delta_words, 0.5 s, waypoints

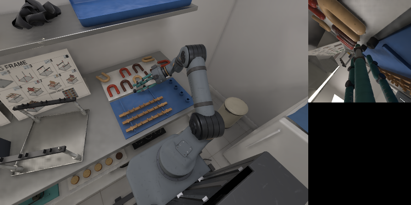R -113 618 581, -86 47 -18, 46 88 9, 42. Base. Camera 667, 0 81 59, 100 0 0

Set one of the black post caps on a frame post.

R left 17 down 14 near 4 tipaway 0 B500500500
